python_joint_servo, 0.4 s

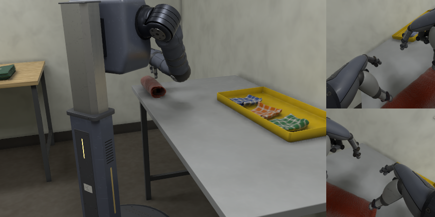R joints 43 -10 -71 86 -20 -115 98, 512 88 129, 34 -4 -94, 74 -61 29, 92, tips 15 -7 124, 24 101 125, 6 101 125, -10 41 66, -21 39 60. L joints 62 51 -74 82 117 -40 -43, 603 181 129, 3 -34 -94, -60 74 -29, 92, tips 15 7 124, 23 -100 125, 7 -100 126, -10 -40 66, -21 -39 59. Torso joints 731. Base. Camera -959 -952 530, 77 56 -32, 58 -82 -4
right.servo_j([0.752, -0.180, -1.239, 1.506, -0.344, -2.006, 1.716])
right.gripper.move(0.092)
right.move_thumb(0.015, -0.007, 0.124)
right.move_index(0.024, 0.101, 0.125)
right.move_middle(0.006, 0.101, 0.125)
right.move_ring(-0.010, 0.041, 0.066)
right.move_little(-0.021, 0.039, 0.060)
left.servo_j([1.080, 0.884, -1.288, 1.424, 2.034, -0.692, -0.745])
left.gripper.move(0.092)
left.move_thumb(0.015, 0.007, 0.124)
left.move_index(0.023, -0.100, 0.125)
left.move_middle(0.007, -0.100, 0.126)
left.move_ring(-0.010, -0.040, 0.066)
left.move_little(-0.021, -0.039, 0.059)
torso.move(0.731)
base.move(0.000, 0.000, 0.000)

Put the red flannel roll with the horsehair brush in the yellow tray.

right.servo_j([0.752, -0.177, -1.238, 1.509, -0.343, -2.005, 1.716])
right.move_little(-0.021, 0.039, 0.059)
left.servo_j([1.083, 0.877, -1.291, 1.420, 2.029, -0.692, -0.740])
left.move_little(-0.021, -0.040, 0.058)
base.move(-0.006, 0.000, 0.122)
